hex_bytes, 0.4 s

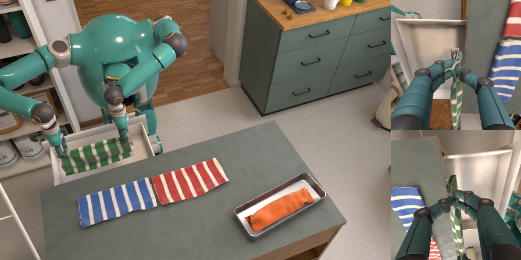R -535 1100 836, 0 100 1, -32 -1 95, 0, tips 0 -8 144, 12 5 147, -12 5 145. L -301 1102 922, 0 100 1, 32 0 -95, 0, tips 0 5 146, 12 -11 148, -12 -11 148. Base. Camera 2101, -1 76 66, 100 1 0

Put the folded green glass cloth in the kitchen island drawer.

7EF7CDAB384F8007FCFFF8008008008008008008008008007EC82FA977A57FE7FFFFF800800800800800800800800800800800800
